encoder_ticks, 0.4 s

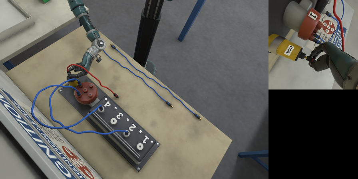R joints 35 59 -80 101 -47 -69 38, 562 -345 163, 59 -80 -11, 81 58 7, 11, tips 15 32 124, 23 58 125, 7 58 125, -10 43 56, -22 42 51. Torso joints 819. Base. Camera 932 0 930, -43 1 -90, -22 97 12
2449,2715,1139,3194,1513,1268,2480,11,15,32,124,23,58,125,7,58,125,-10,43,56,-22,42,51,819,0,0,2048

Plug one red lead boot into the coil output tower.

2435,2705,1141,3170,1494,1273,2524,0,20,66,109,21,41,118,5,43,116,-10,44,55,-22,42,50,819,0,0,2048
